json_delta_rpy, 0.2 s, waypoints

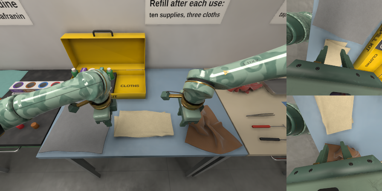R 395 -157 121, 8 0 -100, 100 0 8, 38. L 399 138 118, 8 1 -100, 99 12 8, 42. Base. Head 0 49. Camera 129 0 568, 66 0 -75, 0 -100 0

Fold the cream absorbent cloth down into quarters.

{"right": {"position": {"x": -0.2, "y": 0.2, "z": 0.0}}, "left": {"position": {"x": 9.5, "y": -3.0, "z": -3.4}, "rotation": {"roll": -0.5, "pitch": 0.1, "yaw": 7.5}}, "head": {"pan": -0.1, "tilt": 0.0}}
